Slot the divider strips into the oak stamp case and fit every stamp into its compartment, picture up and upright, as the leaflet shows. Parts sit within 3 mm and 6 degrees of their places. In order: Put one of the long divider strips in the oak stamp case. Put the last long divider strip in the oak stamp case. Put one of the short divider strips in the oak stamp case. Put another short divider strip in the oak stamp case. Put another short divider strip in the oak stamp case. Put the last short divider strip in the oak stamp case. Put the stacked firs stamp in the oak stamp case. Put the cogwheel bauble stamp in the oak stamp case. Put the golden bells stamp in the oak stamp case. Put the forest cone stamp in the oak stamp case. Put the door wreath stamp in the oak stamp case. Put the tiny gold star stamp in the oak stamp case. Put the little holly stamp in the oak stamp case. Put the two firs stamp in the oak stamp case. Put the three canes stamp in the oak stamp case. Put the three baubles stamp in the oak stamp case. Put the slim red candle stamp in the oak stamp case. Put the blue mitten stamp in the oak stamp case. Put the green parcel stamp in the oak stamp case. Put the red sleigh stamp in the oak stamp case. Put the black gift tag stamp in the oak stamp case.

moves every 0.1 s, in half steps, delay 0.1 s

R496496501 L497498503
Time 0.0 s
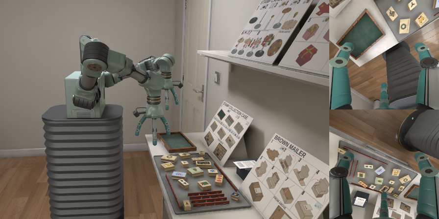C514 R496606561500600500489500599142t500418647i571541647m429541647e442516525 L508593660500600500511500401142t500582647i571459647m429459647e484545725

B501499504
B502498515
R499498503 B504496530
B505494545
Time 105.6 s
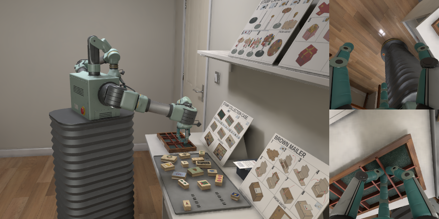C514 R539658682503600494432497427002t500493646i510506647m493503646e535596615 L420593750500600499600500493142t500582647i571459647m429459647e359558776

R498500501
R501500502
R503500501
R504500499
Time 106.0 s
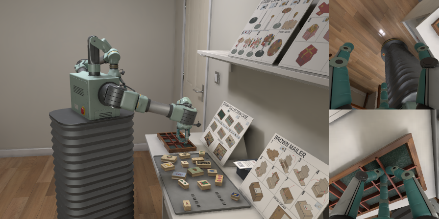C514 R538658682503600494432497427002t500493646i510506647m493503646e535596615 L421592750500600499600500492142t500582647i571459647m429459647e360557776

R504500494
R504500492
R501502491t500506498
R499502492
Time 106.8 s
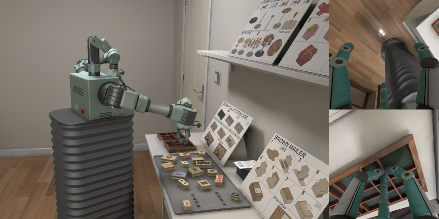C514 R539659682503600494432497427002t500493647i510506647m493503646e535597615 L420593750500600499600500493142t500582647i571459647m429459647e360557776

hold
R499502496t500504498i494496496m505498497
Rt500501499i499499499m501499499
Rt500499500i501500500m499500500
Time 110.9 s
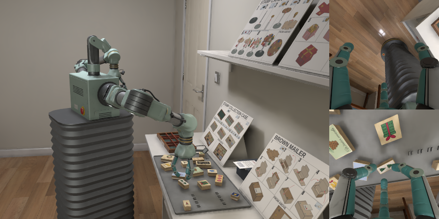C514 R531650555500600499450500413041t500472646i525514647m476514647e483558517 L421592750500600499600500492142t500582647i571459647m429459647e360557776

R496520482
hold
hold
hold
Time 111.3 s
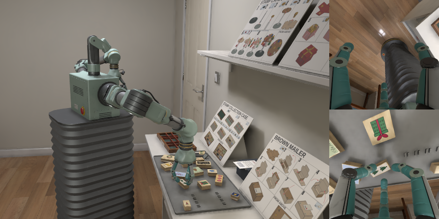C514 R531653552500600499451499413041t500472646i525514647m476514647e482558517 L421592750500600499600500492142t500582647i571459647m429459647e360557776

hold
hold
hold
R499498503
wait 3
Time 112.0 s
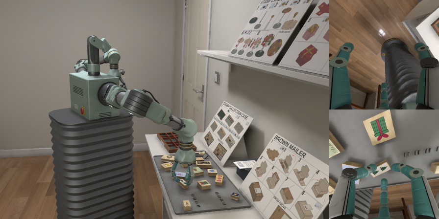C514 R531653552500600499450499413041t500472646i525514647m476514647e482558517 L421592750500600499600500492142t500582647i571459647m429459647e360557776

R498496501
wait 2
R500502500
R500508500
R502516499502500499500
R500518500
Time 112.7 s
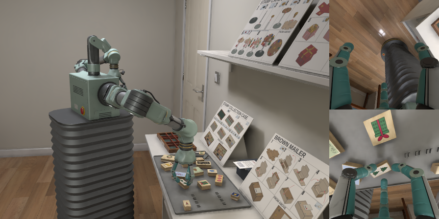C514 R531654552500600499450499413041t500472646i525514647m476514647e483558517 L421592750500600499600500492142t500582647i571459647m429459647e360557776

R500518500
R498516501
hold
R498504501
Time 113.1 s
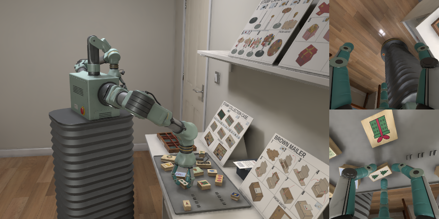C514 R532657552500600500451500413041t500472646i525514647m476514647e484560517 L421592750500600499600500492142t500582647i571459647m429459647e360557776

hold
hold
Rt500504500i496497500m504498500
Rt500505500i495497500m505497500
Rt500505500i495497500
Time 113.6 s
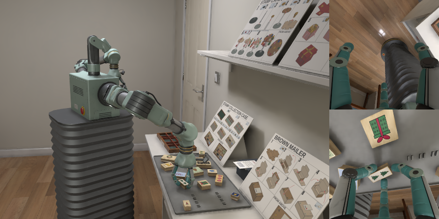C514 R532658552500600500450500413037t500474646i523513647m477513647e484560518 L421592750500600499600500492142t500582647i571459647m429459647e360557776

Rt500505500i495497500m505497500
Rt500505500i494497500m505497500
Rt500502499i496498498m503498498
Rt500505498i492496496m507495496
Rt500505497
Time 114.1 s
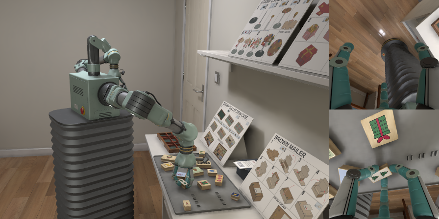C514 R532658552500600500450500413029t500478647i519511648m481511648e484560518 L421592750500600499600500492142t500582647i571459647m429459647e360557776

R498496501i495497498
R497482499
R499464503
R498440520t500503499i498498499m504496498
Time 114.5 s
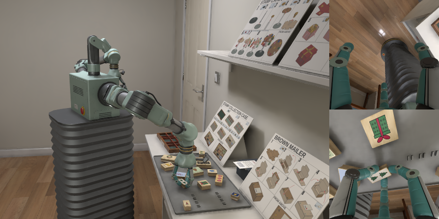C514 R532658552500600500451500413027t500478646i517510646m482511646e484560517 L421592750500600499600500492142t500582647i571459647m429459647e360557776

R499424547500498500500
R500428590500492500500
R500444628500486500500e559528525
R502466659500478500500e592552541
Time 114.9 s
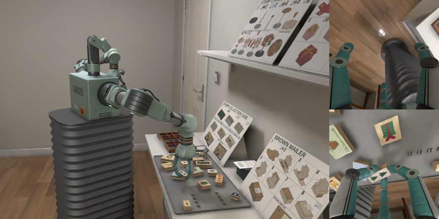C514 R532648558500600500451500413027t500477646i518510646m482511646e483557517 L421592750500600500600500492142t500582647i571459647m429459647e360557776

R502482672500472500500
R501492675500466500500
R501496675500462500500
R499498675500458500500
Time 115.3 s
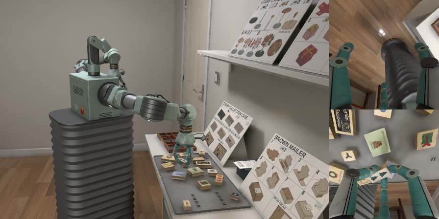C514 R533644584500600500464500407027t500477646i518510646m482511646e499566525 L421592750500600499600500492142t500582647i571459647m429459647e360558776

R500498677500454500500
R500498677500452500500e617572644
R502496678502450499500t500504498i498499499m503495498
R502496676502450499500
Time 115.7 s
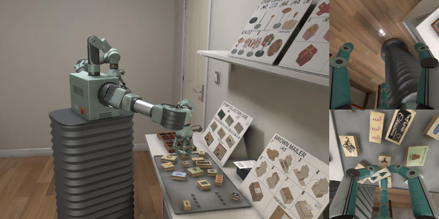C514 R533644612500600500487499401027t500477646i518510646m482511646e519580543 L421592750500600500600500492142t500582647i571459647m429459647e360558776

R502496676502448499500
R500496677500448500500
R500496677499446498500
R499496675499448498500
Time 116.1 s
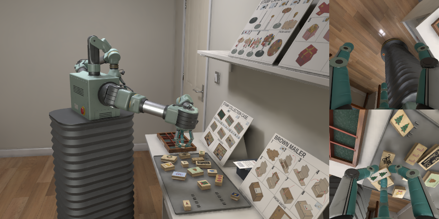C514 R534644640500600500515500401027t500477646i518510646m481510647e533586570 L421592750500600499600500492142t500582647i571459647m429459647e360557776

R501498675501448497500
R501498675502450499500
R501498675502452499500t500506499i498498499m505495498
R501496675502456499500t500506498i497497498m506495497
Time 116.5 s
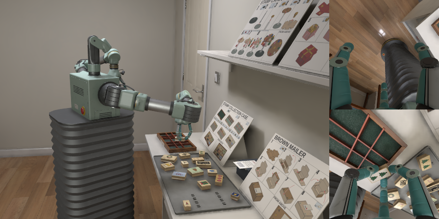C514 R534644668500600499543499410027t500477646i518510646m481510647e538586598 L421592750500600499600500492142t500582647i571459647m429459647e360557776

R500496673502460499500
R502500664502464499500m506494497
R502506651502470499500
R502516626502476499500i497498499e447506631
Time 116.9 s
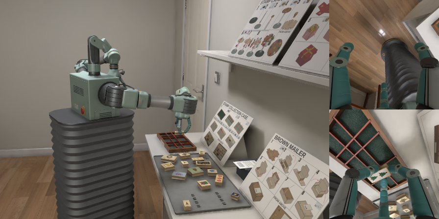C514 R535644696499600499562500422027t500477646i518509646m481510646e535584626 L421593750500600499600500492142t500582647i571459647m429459647e360557776

R502526601502484499500
R501532565501490497500
R499534536
R501526515
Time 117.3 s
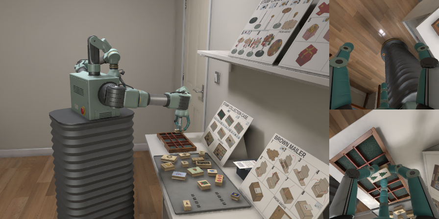C514 R535648715500600499571500429027t500477646i518510646m481510646e527585644 L420593751500600499600500492142t500582647i571459647m429459647e360557776

R499518504t500504499i499499500m504496498
R499510498502500499500
R499508496t500505498
hold
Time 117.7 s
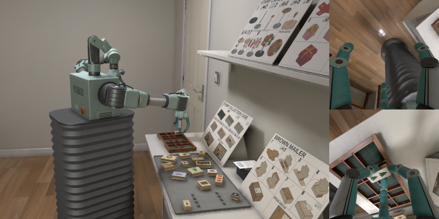C514 R535652717500600499571499430027t500477647i518510646m481510646e526587647 L421592750500600499600500492142t500582647i571459647m429459647e360557776

hold
hold
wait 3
R500496494
hold
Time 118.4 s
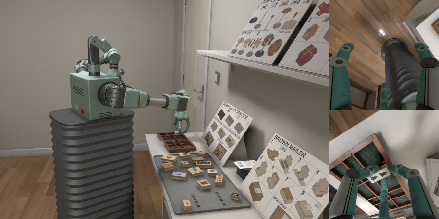C514 R535653717500600500571500430027t500478646i518510647m481511646e526587647 L421593750500600499600500492142t500582647i571459647m429459647e360557776

hold
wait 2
R497498497
R497502497499500503500
R497504497
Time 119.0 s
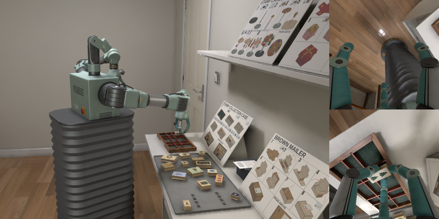C514 R536652716500600500571500430027t500478646i518510647m481511646e526587646 L421593750500600499600500492142t500582647i571459647m429459647e360557776

R497506497
R499506496501502502500
R499506496
R499508496
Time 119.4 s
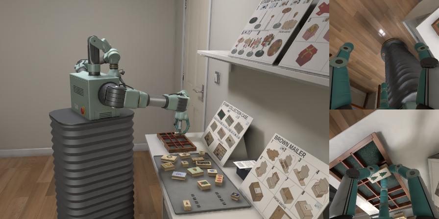C514 R535654716499600499571500430027t500478646i518510647m481511646e525588647 L421593750500600499600500492142t500582647i571459647m429459647e360557776

R499508496
R499508496
R499510496
hold
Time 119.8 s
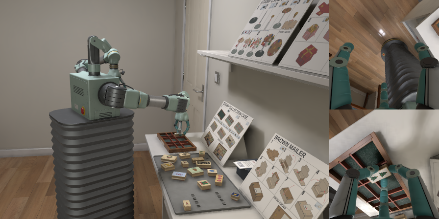C514 R535655716499600500571500429027t500478646i518510647m481511646e525589647 L421592750500600499600500492142t500582647i571459647m429459647e360557776

hold
R499502496
Rt500506498i498498499m504495498
Ri497498499m505494497
hold
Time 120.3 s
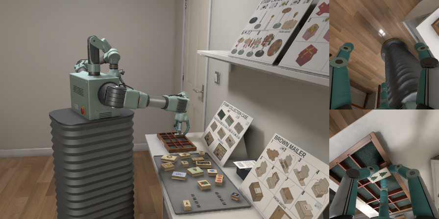C514 R535656716499600500571500429027t500478646i518510646m481511646e525589647 L420592750500600499600500492142t500582647i571459647m429459647e360557776

Rt500504498i498498499m504496498
R499502496t500502500i499499500m501499500
R499504496t500499500i501500500m499500500
Rt500498500i502501500m498501500
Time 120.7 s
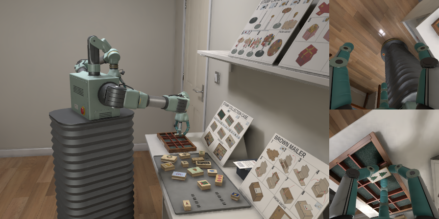C514 R535656716499600500571500429027t500477647i518510646m481511646e525589647 L420593750500600499600500492142t500582647i571459647m429459647e360557776

R499502496t500497500i504502500m497502500
R499498496t500496500i505503501m496503501
R499494496t500496500i508505501m494504501
Rt500498500i509506501m493504501
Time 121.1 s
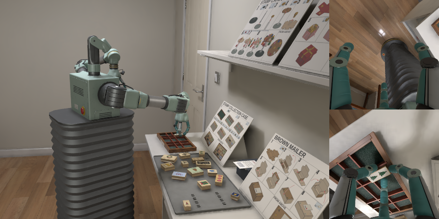C514 R535656716499600499571500429033t500473647i519510645m479512646e525590647 L420593750500600499600500492142t500582647i571459647m429459647e360557776

Ri509506501m497502500
Ri504503501m499500500
Ri499500500
Ri497498500
hold
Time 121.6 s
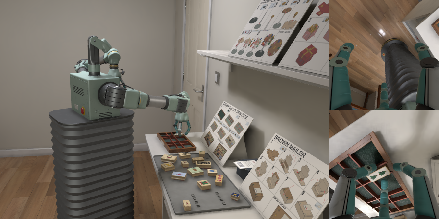C514 R535656716499600499571500429044t500471647i527516647m475514647e525589647 L421593750500600499600500492142t500582647i571459647m429459647e360557776

R499488496t500494500i504502500m495503500
R498476494
R501460477t500495500
R501450447500498500500
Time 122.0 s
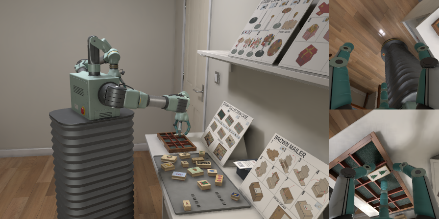C514 R535655716499600500571500429050t500467647i528516647m472516647e526589646 L421593750500600499600500492142t500582647i571459647m429459647e360557776

R503452406
R503464370500496500500e554492377
R503478345500496500500
R503488332500494500500
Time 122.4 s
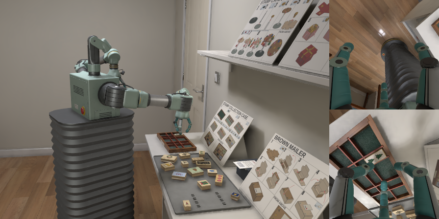C514 R536648705499600500571500430054t500465647i530517647m470517647e532585634 L420593750500600499600500493142t500582647i571459647m429459647e360557776

R502494329500494500500
R502496327500494500500
R502498327500494500500
R503498326498492501500
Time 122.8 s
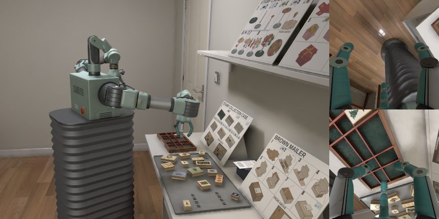C514 R536647679500600500574500432054t500465647i530517647m470517647e538585608 L421592750500600499600500492142t500582647i571459647m429459647e359557776

R503502332
R503506343498494501500
R501514363
R500522386
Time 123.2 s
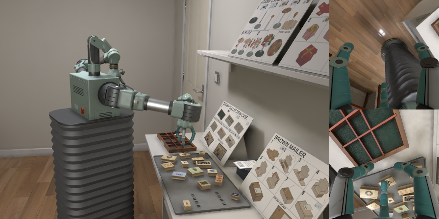C514 R537647652500600500576500435054t500465647i530517647m470517647e537583582 L421592750500600499600500492142t500582647i571459647m429459647e359557776

R500530418500498500500
R500532449
R499528473
hold
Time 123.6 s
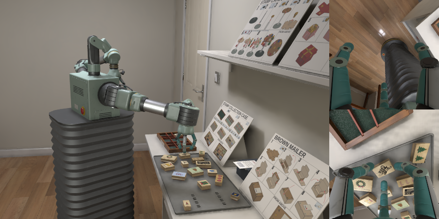C514 R537651637500600500577500436054t500465647i530517647m470517647e532583567 L421592750500600499600500492142t500582647i571459647m429459647e360557776

hold
hold
hold
hold
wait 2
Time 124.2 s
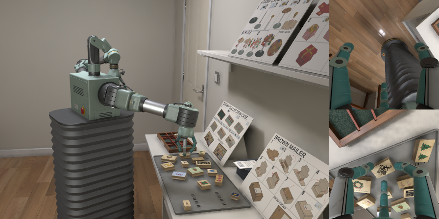C514 R537654636500600500577500436054t500465647i530517647m470517647e532584566 L421592750500600499600500492142t500582647i571459647m429459647e360557776

R499498503
hold
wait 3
R500502500
R500508500
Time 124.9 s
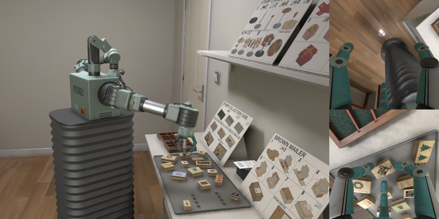C514 R537654636500600500577500436054t500465647i530517647m470517647e532584567 L421592750500600499600500492142t500582647i571459647m429459647e360557776

R501514502
R500516500
R500516500
R499514498
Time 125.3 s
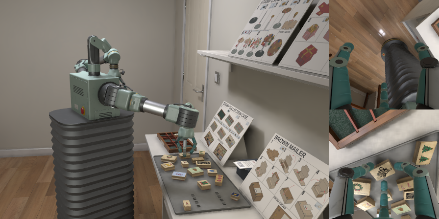C514 R538656637500600500577500436054t500465647i530517647m470517647e532585567 L421592750500600499600500492142t500582647i571459647m429459647e360557776

R499510498
hold
hold
hold
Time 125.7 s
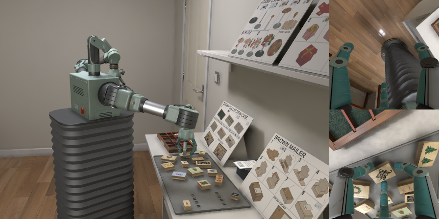C514 R538658636500600500577500436054t500465647i530517647m470517647e532586567 L421592750500600499600500492142t500582647i571459647m429459647e360557776

hold
Rt500505500i496498500m504498500
hold
Rt500505500i496498500m504498500
Rt500505500i496497500m504497500
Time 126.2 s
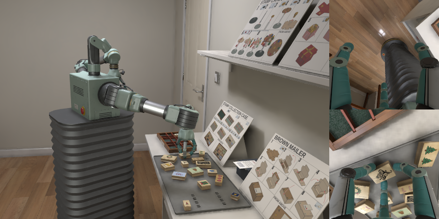C514 R538658636500600500577500436046t500470647i527516647m473516647e532586567 L421592750500600499600500492142t500582647i571459647m429459647e360557776

Rt500505500i496497500m505497500
Rt500500499i496497500m500500499
Rt500503498i496498498m505497498
Rt500507498i493496497m508495497
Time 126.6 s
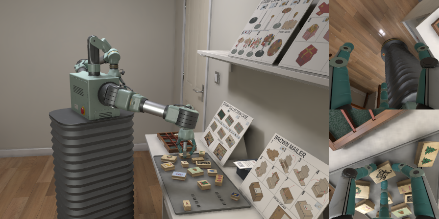C514 R538658637500600500577500436043t500471647i524514647m474516647e532586567 L421592750500600499600500492142t500582647i571459647m429459647e360557776

R497490499t500507498
R497474499i496498498
R498450507500502500500
R498426520500506500500m507494497
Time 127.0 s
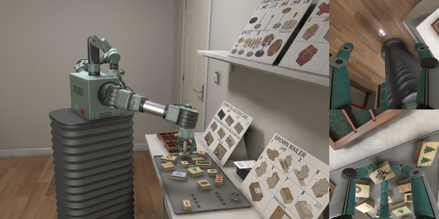C514 R538656637500600500577500436040t500472646i523513646m475515646e532586567 L421592750500600499600500492142t500582647i571459647m429459647e360557776

R498418539500524500500
R497428554500552500500
R499446559500578500500e519504565
R499464559500594500500m506493498
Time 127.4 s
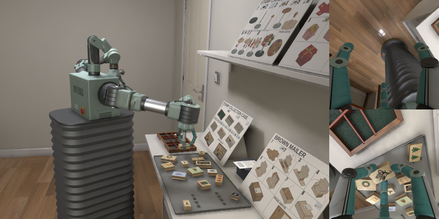C514 R538645643500600500566500425040t500472646i523513646m475515646e534582571 L421592750500600499600500492142t500582647i571459647m429459647e360557776

R499478553500600500500
R497486549500602500500
R499492547500602500500
R498496545500600500500
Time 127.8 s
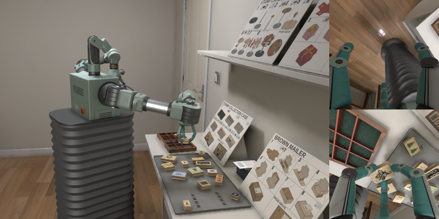C514 R538641651500600500518500402040t500472646i523514646m474515647e536584580 L421592750500600499600500492142t500582647i571459647m429459647e360557776

R497498543500600500500
R499498540500600500500
R498498539500602500500
R499496540502602499500
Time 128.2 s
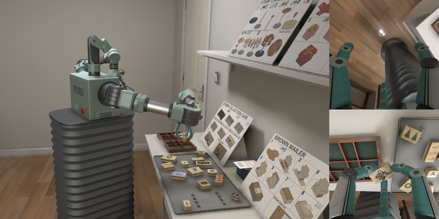C514 R538641659500600499463499407040t500472646i523514646m474515647e537588588 L421592750500600499600500492142t500582647i571459647m429459647e360557776

R498498539501602497500
R498498539499600498500
R499498540500600500500e501510546
R499498540500600500500e501502548
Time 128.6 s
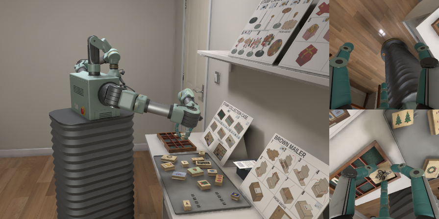C514 R538641665500600500420500440040t500472646i523514646m474515647e537592595 L421592750500600499600500492142t500582647i571459647m429459647e360557776

R499498540500602500500e502496544
R497498543500602500500e502492544
R497500543502602499500i497498499m506493497e501494546
R498502545502600499500e498500551
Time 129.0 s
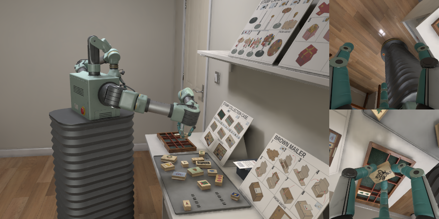C514 R538641672500600500400500492040t500472646i523514646m474515647e537592601 L421592750500600499600500492142t500582647i571459647m429459647e360557776

R499506547500598500500e495504550
R499510549500592500500e496498552
R499514547500584500500
R499518542501572497500e494502546
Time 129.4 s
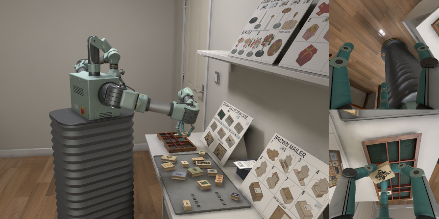C514 R538643680500600500410500543040t500472646i523514646m474514646e537592609 L421592750500600499600500492142t500582647i571459647m429459647e360557776

R499520536501554497500e492508540
R500526525502536499500e493512530
R498524513500520500500i498498500
R499522504500510500500
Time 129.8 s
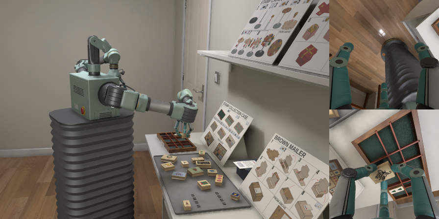C514 R538647686500600500426500568040t500472646i523514646m474514646e536593615 L421593750500600499600500492142t500582647i571459647m429459647e360557776

R498514501
R499508498
R499504496
R499502496
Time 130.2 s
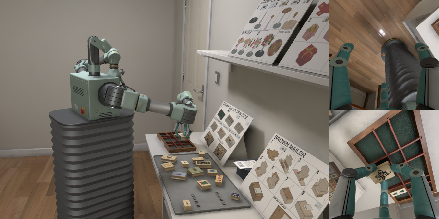C514 R538649686500600500428500570040t500472646i523513646m474514646e535594616 L421592750500600499600500492142t500582647i571459647m429459647e360558776

hold
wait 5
R501496496
hold
hold
